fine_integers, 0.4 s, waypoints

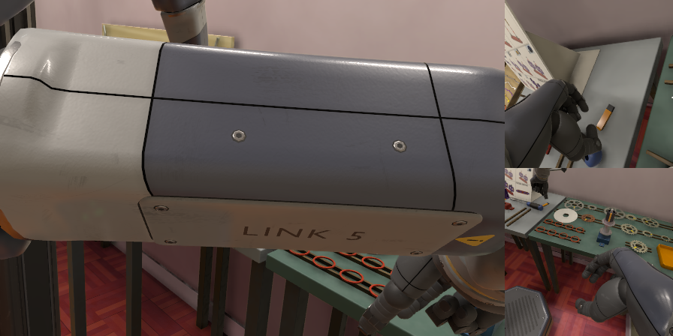R 355 -279 178, -31 36 -88, 76 65 0, 34, tips 15 22 124, 24 71 125, 6 72 126, -10 41 66, -21 40 59. L 459 363 52, -7 -1 -100, 4 -100 1, 12, tips 18 -28 106, 17 -67 108, 6 -44 74, -10 -40 66, -21 -39 60. Base. Camera 202 -576 390, 8 95 -30, 99 -5 9
35485,-27892,17803,-11221,-24357,-2828,3425,1517,2193,12428,2387,7080,12537,609,7156,12568,-961,4061,6590,-2099,3957,5900,45926,36331,5210,31286,611,-1131,1233,1761,-2778,10630,1728,-6653,10776,632,-4369,7374,-1009,-4019,6574,-2105,-3923,5986,0,0,0

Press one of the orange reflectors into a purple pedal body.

35510,-27899,17790,-11217,-24353,-2827,3462,1508,2149,12426,2387,7130,12533,606,7161,12565,-967,4069,6510,-2076,3960,5910,47043,37571,3610,30535,5095,-2150,1221,1756,-2785,10637,1719,-6628,10773,631,-4408,7351,-1022,-3932,6494,-2111,-3942,5964,-14,16,2
